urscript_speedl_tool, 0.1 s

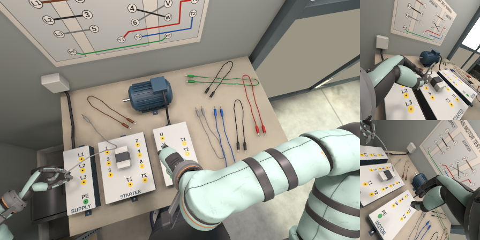R 0 483 48, 1 100 0, -54 0 84, 19, tips 13 24 104, 18 55 105, 3 55 105. L -329 605 13, 91 40 10, 10 1 -99, 0, tips 16 -31 105, 13 -49 105, 6 -38 52. Base. Camera 781, 6 94 33, 100 -6 0

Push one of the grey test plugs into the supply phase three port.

speedl(in_tool([0.000, 0.000, 0.000, 0.00, 0.00, 0.00]), a=5) # right
rq_move(193) # right
set_thumb([0.000, 0.000, 0.000]) # right
set_index([0.000, 0.000, 0.000]) # right
set_middle([0.000, 0.000, 0.000]) # right
speedl(in_tool([-0.140, 0.037, 0.049, -0.19, 0.47, 0.08]), a=5) # left
rq_move(253) # left
set_thumb([0.000, 0.000, 0.000]) # left
set_index([0.000, 0.000, 0.000]) # left
set_middle([0.000, 0.000, 0.000]) # left
set_base([0.000, 0.000, 0.00])
